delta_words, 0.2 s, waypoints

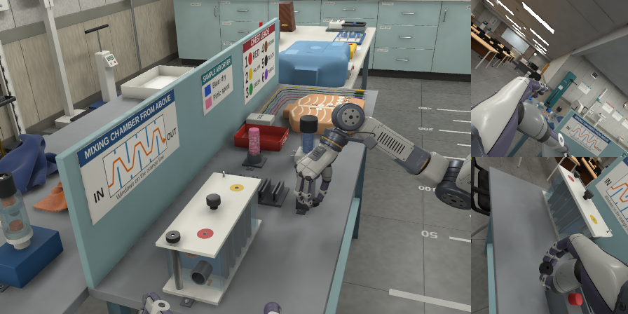R 175 604 948, 0 100 0, -87 0 -49, 20, tips 15 30 124, 24 64 125, 6 64 125, -10 40 59, -21 40 53. L -31 306 296, -25 3 97, 92 31 23, 96, tips 15 12 123, 21 -106 124, 4 -106 125, -13 -107 122, -28 -104 102. Base. Camera 674, -2 45 89, 100 4 0

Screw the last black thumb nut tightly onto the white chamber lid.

R left 24 up 52 away 3 tipaway 0 close 15t502518495i499490497m499492497r500501498l500500499 L right 0 B500500500
